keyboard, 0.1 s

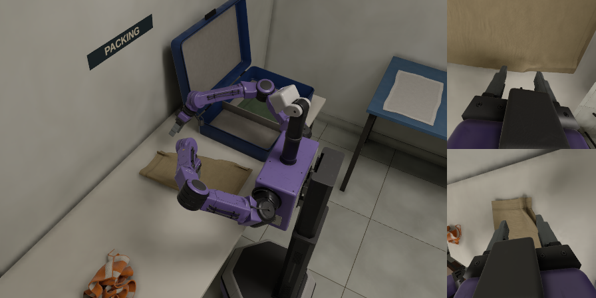R -171 1389 1512, -51 83 -22, 29 41 86, 60. L -74 1414 1251, 8 98 15, 89 0 -45, 60. Base. Camera 1535, 4 70 71, 100 -5 0

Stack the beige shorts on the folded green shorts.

R> d5 f1 s1 i1 q2 L> f2
